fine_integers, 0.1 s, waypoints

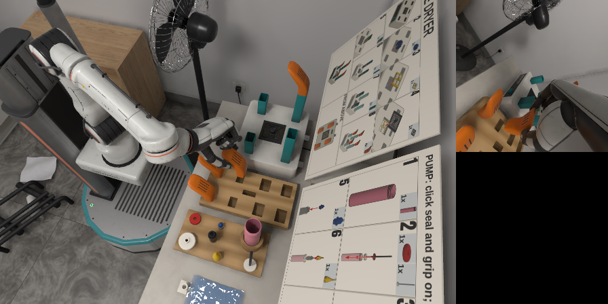R 563 -34 145, 54 0 -84, 2 100 1, 26, tips 21 33 176, 22 100 178, 9 62 94, -14 58 84, -30 58 75. Base. Camera 731 -470 979, -19 46 -87, 95 30 -4
56263,-3389,14454,244,25724,46,2636,2141,3321,17613,2197,10020,17806,915,6154,9378,-1357,5781,8376,-3013,5754,7540,0,0,0

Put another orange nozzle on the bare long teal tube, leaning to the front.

57000,-2688,17255,237,25733,66,1260,2222,4730,17333,2343,8660,17551,914,6151,9122,-1459,5831,8116,-2970,5768,7437,24,0,0
